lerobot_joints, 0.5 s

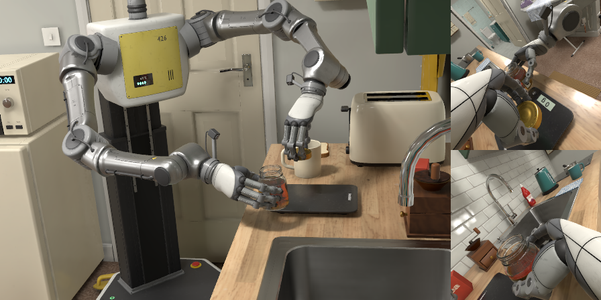R joints 48 28 -31 59 -130 18 -106, 878 -84 84, 46 82 -34, 87 -49 1, 60, tips 12 11 134, 25 87 135, 7 90 135, -11 88 131. L joints 98 31 -127 46 -2 46 108, 807 56 125, -1 0 -100, -41 91 0, 50, tips 13 -17 134, 25 -81 135, 6 -85 136, -11 -78 131. Torso joints 762. Camera 1954 -886 649, -80 50 -32, 55 83 -7
{"right_j1.pos": 48.3, "right_j2.pos": 28.3, "right_j3.pos": -30.7, "right_j4.pos": 58.7, "right_j5.pos": -130.5, "right_j6.pos": 17.7, "right_j7.pos": -106.4, "right_grip.pos": 58, "right_thumb_x.pos": 12.2, "right_thumb_y.pos": 11.5, "right_thumb_z.pos": 133.7, "right_index_x.pos": 24.8, "right_index_y.pos": 86.8, "right_index_z.pos": 135.2, "right_middle_x.pos": 6.8, "right_middle_y.pos": 89.5, "right_middle_z.pos": 135.4, "right_ring_x.pos": -10.7, "right_ring_y.pos": 88.3, "right_ring_z.pos": 131.1, "left_j1.pos": 97.7, "left_j2.pos": 31.3, "left_j3.pos": -127.3, "left_j4.pos": 45.8, "left_j5.pos": -1.9, "left_j6.pos": 45.9, "left_j7.pos": 108.5, "left_grip.pos": 48, "left_thumb_x.pos": 13.0, "left_thumb_y.pos": -16.7, "left_thumb_z.pos": 133.8, "left_index_x.pos": 25.3, "left_index_y.pos": -80.9, "left_index_z.pos": 135.4, "left_middle_x.pos": 6.0, "left_middle_y.pos": -84.8, "left_middle_z.pos": 135.6, "left_ring_x.pos": -11.2, "left_ring_y.pos": -77.9, "left_ring_z.pos": 131.2, "t1.pos": 761.7}

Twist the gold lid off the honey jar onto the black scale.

{"right_j1.pos": 51.6, "right_j2.pos": 22.4, "right_j3.pos": -34.7, "right_j4.pos": 38.5, "right_j5.pos": -78.9, "right_j6.pos": 6.9, "right_j7.pos": -159.2, "right_grip.pos": 44, "right_thumb_x.pos": 10.2, "right_thumb_y.pos": 50.5, "right_thumb_z.pos": 124.7, "right_index_x.pos": 23.7, "right_index_y.pos": 67.0, "right_index_z.pos": 132.3, "right_middle_x.pos": 6.7, "right_middle_y.pos": 77.4, "right_middle_z.pos": 133.3, "right_ring_x.pos": -10.1, "right_ring_y.pos": 82.6, "right_ring_z.pos": 131.0, "left_j1.pos": 87.5, "left_j2.pos": 22.1, "left_j3.pos": -124.8, "left_j4.pos": 24.0, "left_j5.pos": -4.3, "left_j6.pos": 50.4, "left_j7.pos": 111.2, "left_grip.pos": 34, "left_thumb_x.pos": 13.0, "left_thumb_y.pos": -54.7, "left_thumb_z.pos": 122.8, "left_index_x.pos": 23.0, "left_index_y.pos": -58.8, "left_index_z.pos": 130.4, "left_middle_x.pos": 6.3, "left_middle_y.pos": -71.2, "left_middle_z.pos": 132.5, "left_ring_x.pos": -9.8, "left_ring_y.pos": -73.6, "left_ring_z.pos": 131.0, "t1.pos": 761.5}
